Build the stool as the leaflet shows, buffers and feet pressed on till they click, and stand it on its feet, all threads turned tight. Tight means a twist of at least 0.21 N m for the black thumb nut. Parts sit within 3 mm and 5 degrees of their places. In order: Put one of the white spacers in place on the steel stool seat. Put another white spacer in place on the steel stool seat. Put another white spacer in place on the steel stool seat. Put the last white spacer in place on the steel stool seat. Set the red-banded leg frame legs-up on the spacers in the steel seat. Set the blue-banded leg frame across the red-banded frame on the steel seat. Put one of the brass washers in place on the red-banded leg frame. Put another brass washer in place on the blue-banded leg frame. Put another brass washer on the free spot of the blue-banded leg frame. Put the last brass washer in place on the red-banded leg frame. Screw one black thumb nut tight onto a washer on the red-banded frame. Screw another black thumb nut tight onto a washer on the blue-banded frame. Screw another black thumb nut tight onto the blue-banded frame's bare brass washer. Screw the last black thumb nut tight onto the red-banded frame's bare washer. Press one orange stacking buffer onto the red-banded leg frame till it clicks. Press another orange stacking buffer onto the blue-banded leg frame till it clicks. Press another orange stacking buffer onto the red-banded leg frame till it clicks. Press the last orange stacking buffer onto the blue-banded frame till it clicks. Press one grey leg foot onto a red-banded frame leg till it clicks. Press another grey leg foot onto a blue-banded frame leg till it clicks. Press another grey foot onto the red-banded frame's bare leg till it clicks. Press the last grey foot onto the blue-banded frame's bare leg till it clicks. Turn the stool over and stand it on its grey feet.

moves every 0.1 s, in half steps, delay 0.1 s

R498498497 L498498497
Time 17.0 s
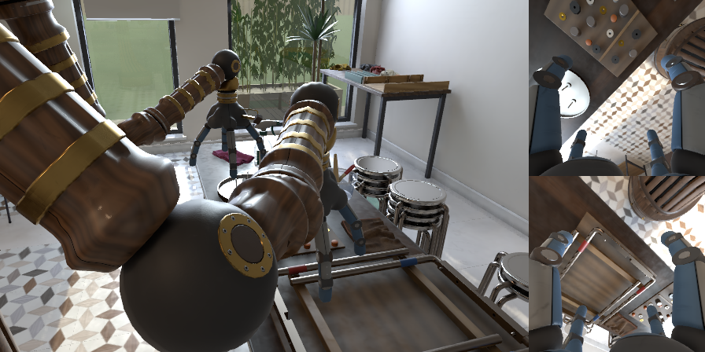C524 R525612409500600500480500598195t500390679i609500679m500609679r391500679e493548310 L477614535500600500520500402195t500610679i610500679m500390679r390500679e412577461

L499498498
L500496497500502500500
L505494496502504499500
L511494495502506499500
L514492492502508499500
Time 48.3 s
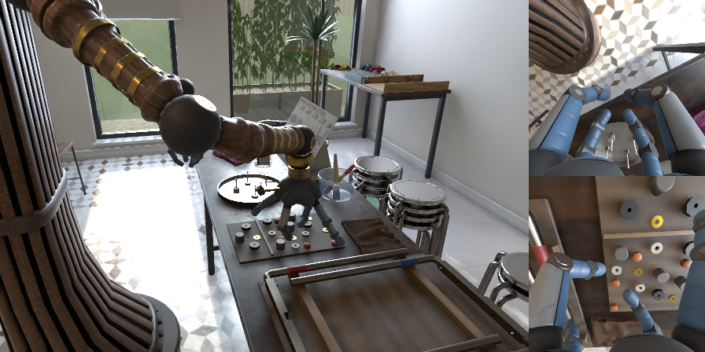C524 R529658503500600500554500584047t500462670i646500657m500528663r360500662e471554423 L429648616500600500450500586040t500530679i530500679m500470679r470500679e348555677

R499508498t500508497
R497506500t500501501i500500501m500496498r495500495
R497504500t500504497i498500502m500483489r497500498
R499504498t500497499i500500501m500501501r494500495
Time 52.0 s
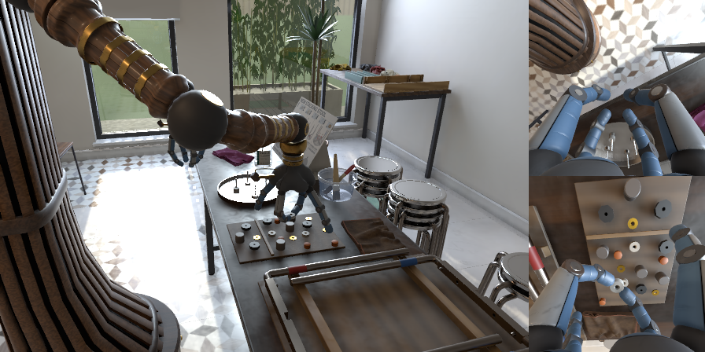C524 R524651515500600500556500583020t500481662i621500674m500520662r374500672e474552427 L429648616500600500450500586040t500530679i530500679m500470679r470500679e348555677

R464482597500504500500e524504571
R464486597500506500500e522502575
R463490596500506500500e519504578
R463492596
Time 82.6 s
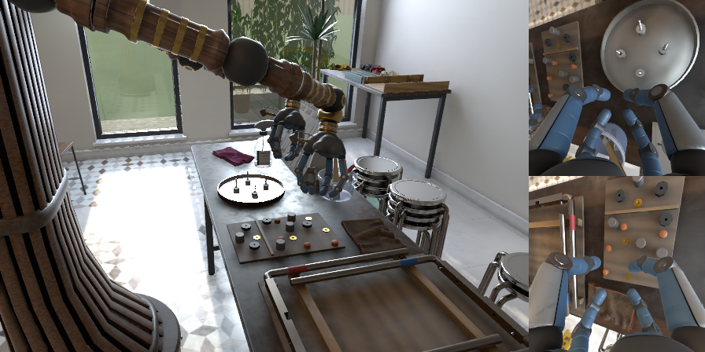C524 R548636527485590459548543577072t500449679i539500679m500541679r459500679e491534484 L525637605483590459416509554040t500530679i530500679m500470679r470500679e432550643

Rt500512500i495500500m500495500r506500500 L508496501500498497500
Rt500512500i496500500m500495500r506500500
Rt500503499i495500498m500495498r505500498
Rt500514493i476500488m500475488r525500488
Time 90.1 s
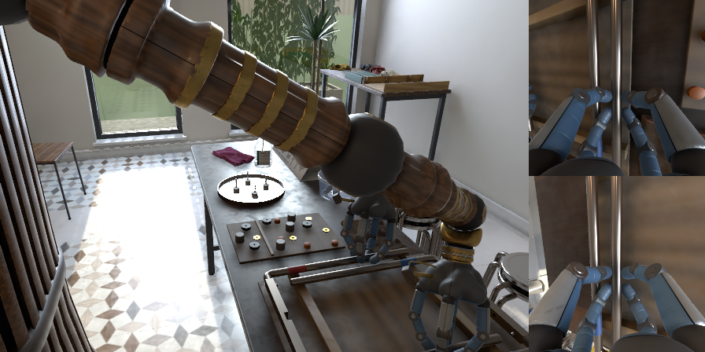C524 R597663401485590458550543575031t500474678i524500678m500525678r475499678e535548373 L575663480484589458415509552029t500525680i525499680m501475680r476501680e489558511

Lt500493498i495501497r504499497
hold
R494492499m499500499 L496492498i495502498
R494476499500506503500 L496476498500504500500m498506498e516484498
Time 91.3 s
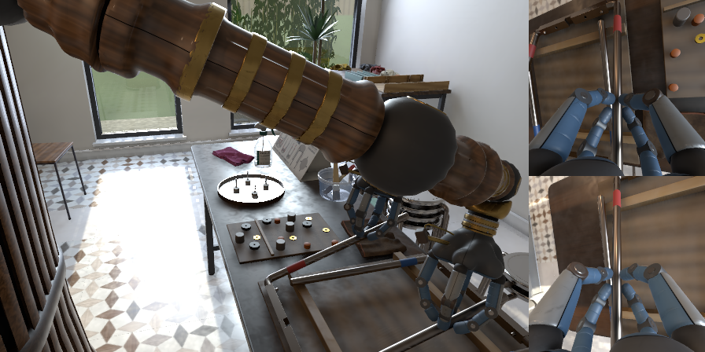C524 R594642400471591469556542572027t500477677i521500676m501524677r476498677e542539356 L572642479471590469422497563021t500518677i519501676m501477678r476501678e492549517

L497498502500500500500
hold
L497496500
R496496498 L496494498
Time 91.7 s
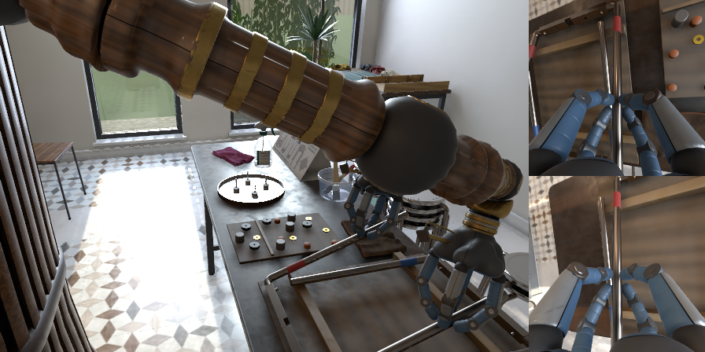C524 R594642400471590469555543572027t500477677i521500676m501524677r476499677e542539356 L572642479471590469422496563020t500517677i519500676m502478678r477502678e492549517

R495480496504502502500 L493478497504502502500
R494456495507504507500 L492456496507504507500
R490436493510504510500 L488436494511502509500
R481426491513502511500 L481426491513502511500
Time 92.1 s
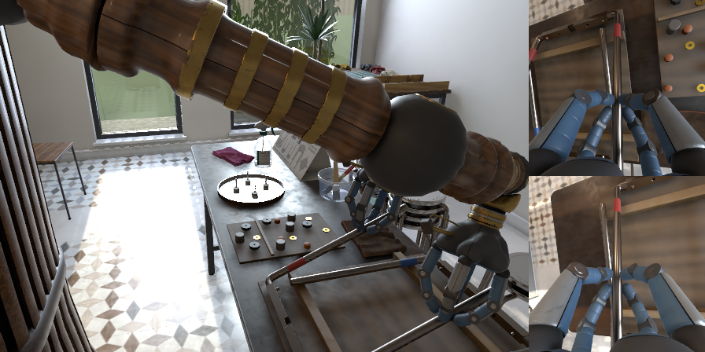C524 R593636399467590472555542572027t500477677i521500676m502524677r476499677e542538353 L571636479467590473423491564019t500517677i519500676m502478678r477502679e493547517

R477426492513500508500e504480450 L476428490513500508500
R484456494508500504500t500501500i499500500r503501499e502486476 L483456493
Re502494506 L493486500
Rm499498499
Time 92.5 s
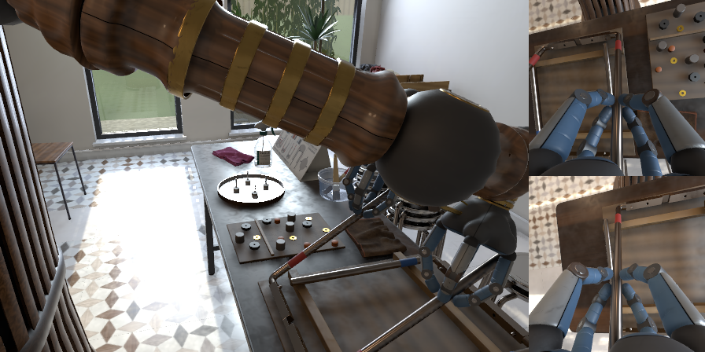C524 R589625398464591479554539575026t500477677i521500676m501523677r477499677e543534341 L567624477464591479424484563019t500517677i519500676m503479678r476502679e493543521

Ri499500500m499497499
Rt500501500r503501499
R494496499
hold
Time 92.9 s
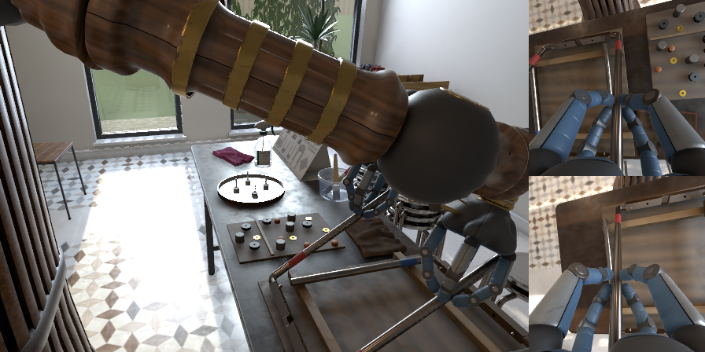C524 R590625398463591479554539575025t500478677i520500676m501522677r477499677e543534341 L568625478463591479424483563019t500517677i519500676m503479678r476502679e493543521

R490480497503500498500 L489482498504500499500
R481458494508498497500 L479458495506498498500
R469440491512496496500 L469438491509496496500
R459428488513494493500i499500500m499497499r503501499 L460428489514494492500
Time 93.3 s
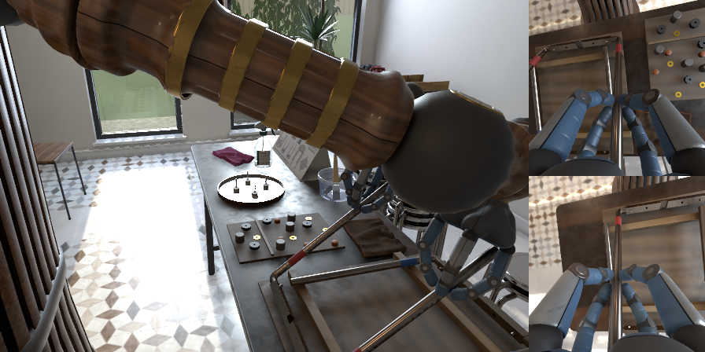C524 R587619398465592482553535577024t500478677i520500676m501522677r477499677e543533335 L565619477464592482423482561019t500517677i519500676m503479678r476502679e492543524

R452426485513492491500e486482426 L453426487513492491500e485466550
R448430486513492491500t500501500e485482427 L448430486513492491500e486452552
R446434487513492493500r503500499e481486435 L445432488511492492500e489444550
R445436485511490492500i499500500m500498499e486464436 L443436486509490491500e487448544
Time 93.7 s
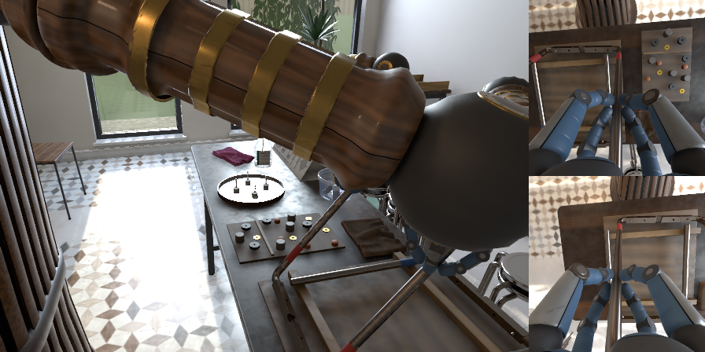C524 R577604394473596490551523583022t500479677i519500676m500521677r478500677e539530316 L555604474473596491418482555019t500517677i519500676m503479678r478502678e486537536

R440438484509492491500e487452438 L440440484507492493500e482466537
R434442483507496493500r504501499e483466446 L434444483506496491500e480472534
R428452483504498492500t500501500m500498500e477484450 L428452483503498490500e482454540
R424460480503500490500e473494453 L424460480503498490500e480464534
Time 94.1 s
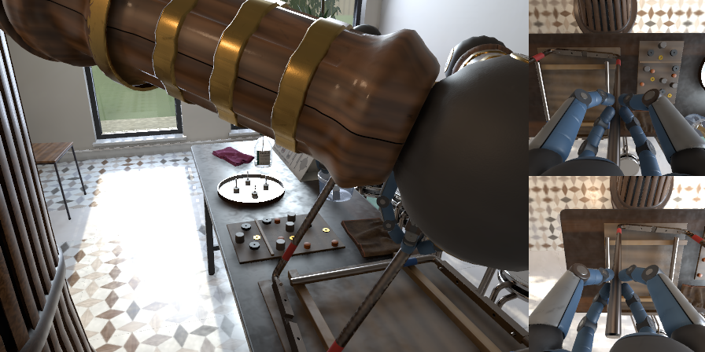C524 R564591391482598495548514587021t500479677i518500676m500520676r478499678e534522301 L542591470482598495414487550016t500517677i519500676m501482676r481501677e481528546

R420468481503500490500i499500500m500498500e472500454 L420468481503500490500e475486528
R420474481503500490500t500501500r503500499e471500457 L419472480502500489500e473496524
R419478480503500490500i498500500e468502459 L418478478502500489500t500502502i502500503m500498503r499500502e475500520
R420482478503500490500m499497499e468502462 L418484478503500490500t500502501i502500501m500498501r498500501e478502518
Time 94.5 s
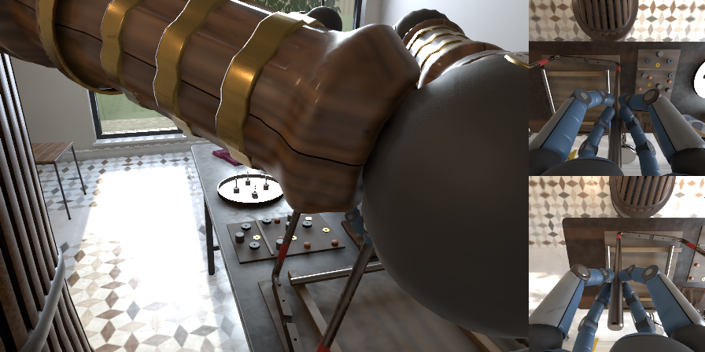C524 R547584386491600497549507587019t500481677i518500677m501519677r481500677e527521289 L525584466492600498413494549016t500518677i519500676m500482676r481500677e475523554

R429488480501500492500t500501500i497500499r503500499 L427488481503500493500t500502501i503500502m500497502r497499502
R441492483503500493500 L442492485501500494500t500500501i500501500m499500500r500499500
R464496491 L464496491500500497500t500497499i495500498m500505498r505500498
R486498498500500500500i498500499m500498499r501500500 Lt500500501i501500500m500500501r499500500
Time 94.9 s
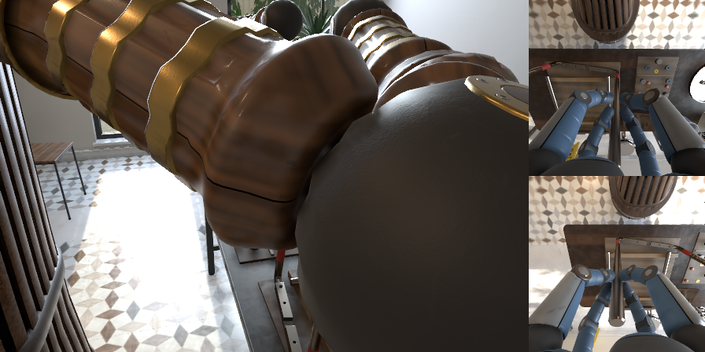C524 R533582382498600500549501587018t500481677i518500677m500519677r482500677e520522280 L511582462498600499413499549020t500519679i521500678m500480678r479500678e470523557

Rt500499500i499500499 Lt500501500i500500501m500499501r500500501
hold
hold
L494498499
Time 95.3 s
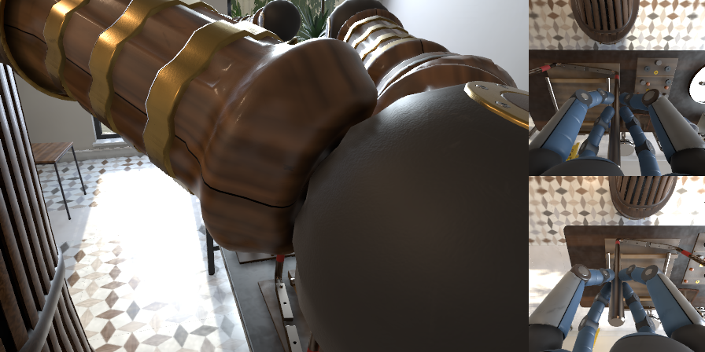C524 R532582382498600500549501587019t500481677i519499677m500519677r481500677e520522280 L510582462498600499413498549020t500519679i520500679m500480679r480500679e470524557

hold
R500500503
R500502503
hold
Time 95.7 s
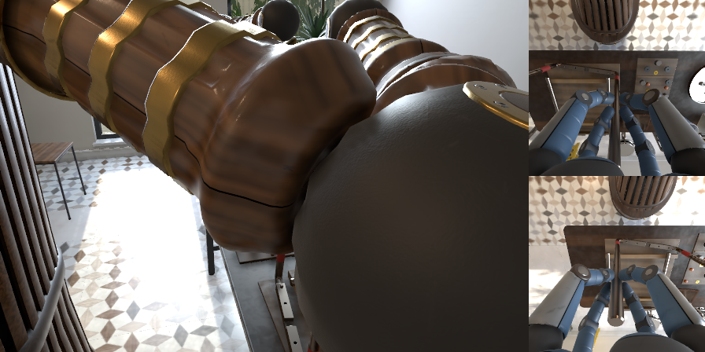C524 R532582382498600500549501587018t500480678i519499677m500518677r481500677e520522280 L510582462497600499413498549020t500520679i520500679m500480679r480500679e470524557

Rt500501500
hold
Rt500502499i496501499m500497499r504500498 Lt500497500i496500500m500504500r504500500
R497498500t500506497i491500496m500492496r509500495 Lt500496500i495500500m500505500r505500500
R498496501t500508496i488500494m500488494r512500494 L498498501t500496500i495500500m500505500r505500500
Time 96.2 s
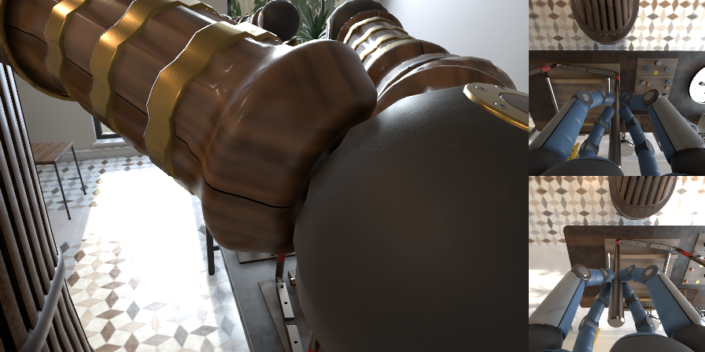C524 R532582382498600500549501587017t500481677i518500677m500518677r482500677e520522280 L510582462497600499413498549017t500518679i518500679m500481679r482500679e470524557

R498498501r511500494 Lt500496500i495500500m500505500r505500500
Lt500496500i495500500m500505500r505500500
Ri489501494m500490495 L497500500t500496500i495500500m500506500r506500500
Lt500495500i494500499m500506499r506500499
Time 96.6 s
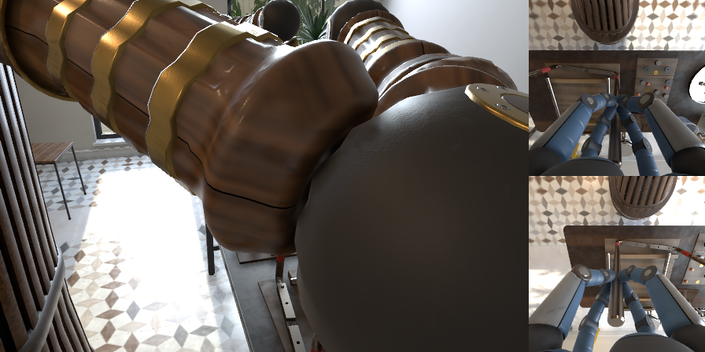C524 R532582382498600500549501587015t500482677i517499677m500517676r483500677e520522280 L510582462497600499413498549006t500513679i513500679m500487680r487500680e470524557

Lt500495500i493500499m500507499r507500499
Lt500494500
Lt500495497i492500496m500508496r508500496
Lt500493496i490500495m500511495r511500495
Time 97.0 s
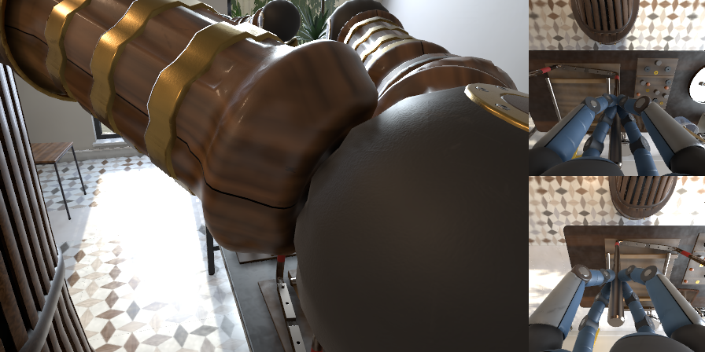C524 R532582382498600500549501587015t500482677i517499677m500516676r483500677e520522280 L510582461497600499413498549003t500511681i512500681m500488681r489500681e470524557

L498500504t500493496r510500495
R497498502 Li490500495r510500495
hold
hold
Lr509500495
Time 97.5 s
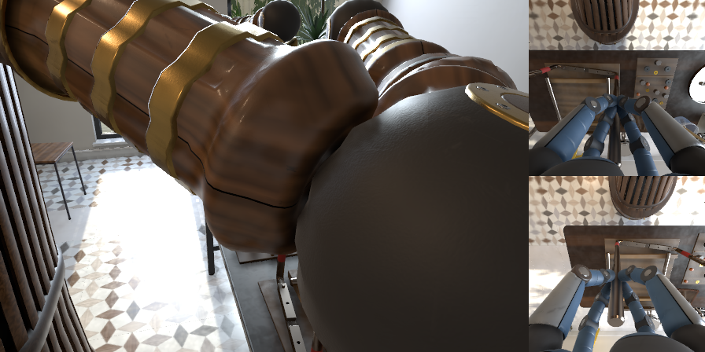C524 R532582383498600500549501587015t500482677i517499677m500516676r483500677e520522280 L510582462497600499413498549002t500511681i511500681m500489681r489500681e470524557

Lt500498497i496500496m501504496r504500496
L497500500t500512499i510500498m501490498r489500498
Lt500521498i523500498m501476498r476500498
Lt500525500i525500499m500475499r475500499
Lt500515500
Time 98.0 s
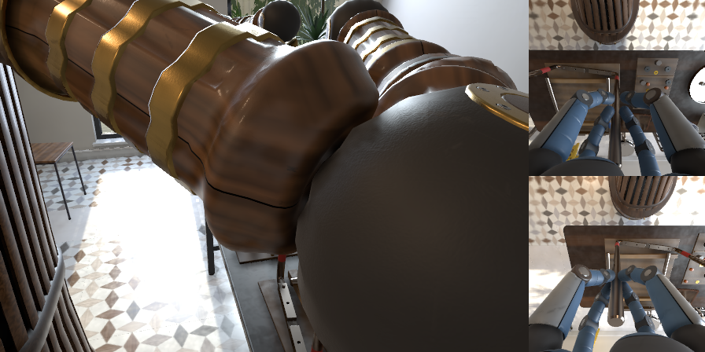C524 R532582383498600500549501587015t500482677i517499677m500516676r483500677e520522280 L510582462497600499413498549031t500527679i524500678m501476679r475500679e470524557

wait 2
Li500500501m499500500
Li499500500
Lr501500500
hold
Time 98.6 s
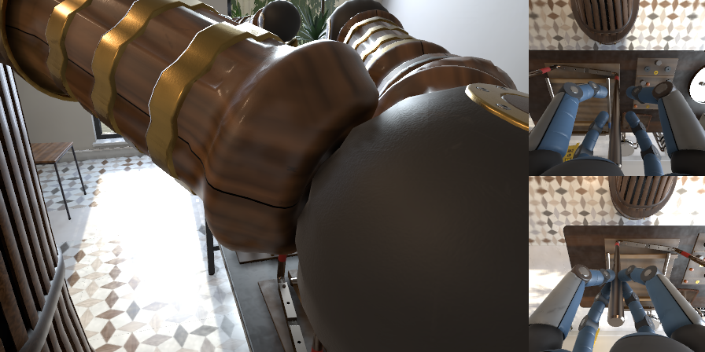C524 R532582383498600500549501587015t500482677i517499677m500516676r483500677e520522280 L510582462497600499413498549054t500537679i537500679m500464679r463500679e470524557

L497498500
hold
L497500500
hold
L499498498
Ri488501493m499490494
hold
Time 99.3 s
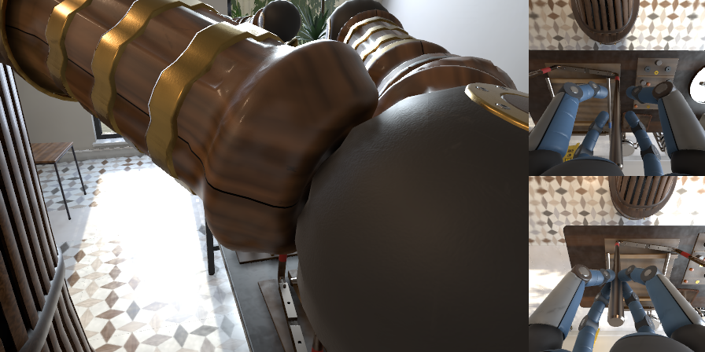C524 R532582383498600500549501587015t500482677i517499677m500516676r483500677e520522280 L510582461497600499413498549054t500537679i537500679m500464679r464500679e471524556

L497500500
hold
L501500502
R498498501 L505498504
L511498505
L519498506
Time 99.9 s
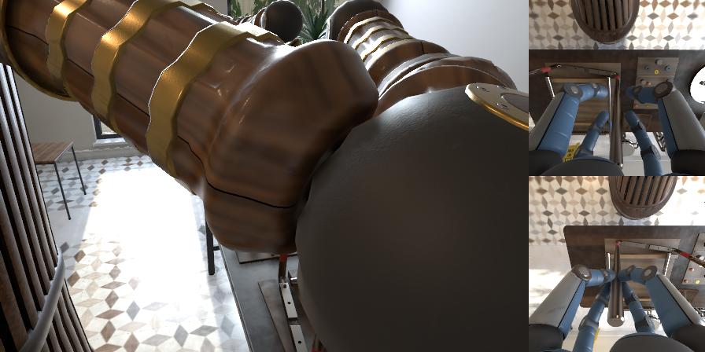C524 R533582383498600500549501587015t500482677i517499677m500516676r483500677e520522280 L512582462497600499413498549054t500537679i537500679m500464679r464500679e471524556

L525498507
L526500509
L523500508
L517498507
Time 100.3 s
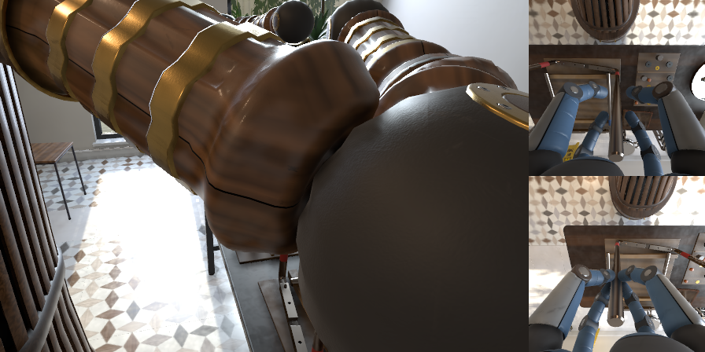C524 R533582383498600500549501587015t500482677i517499676m500516676r483499677e520522280 L518583463497600499413498549054t500537679i537500679m500464679r464500679e472523556

L511498505
L507500503
hold
L498498501
